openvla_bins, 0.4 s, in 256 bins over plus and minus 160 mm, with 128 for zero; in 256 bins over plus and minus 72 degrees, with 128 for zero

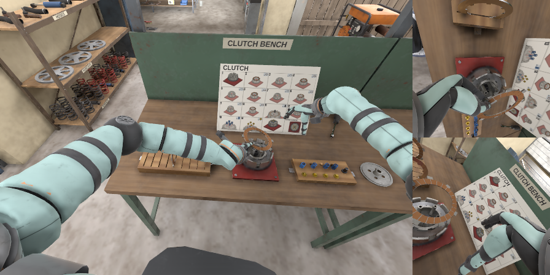R 350 -52 704, 1 67 74, -39 -68 62, 81, tips 13 -10 103, 18 89 104, 3 90 105. L 173 34 696, 71 -46 53, 6 -71 -70, 0, tips 14 -32 104, 16 -43 105, 6 -38 52. Base. Head 11 47. Camera 704, 0 -67 -74

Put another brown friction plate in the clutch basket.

128 128 128 128 128 128 255 128 128 128 128 128 128 128 128 128 134 144 145 130 133 130 0 128 128 128 128 128 128 128 128 128 128 128 128 128 128
